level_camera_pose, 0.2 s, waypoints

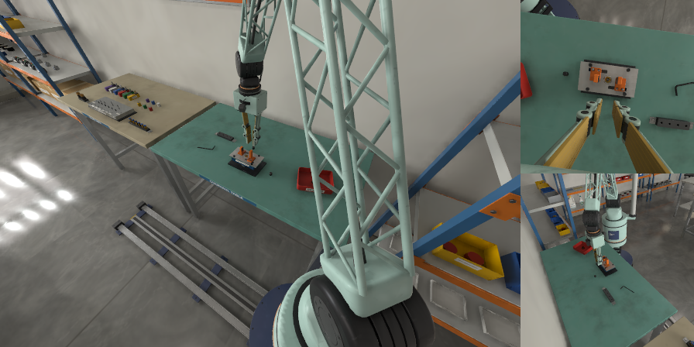R -41 571 745, 0 100 -1, -85 1 53, 27. Base. Head -21 48. Camera 686, 0 74 67, 100 0 0
R490643436500600499415501553027 B500500500 E500500

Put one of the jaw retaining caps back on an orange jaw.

R491650447500600500415500553027
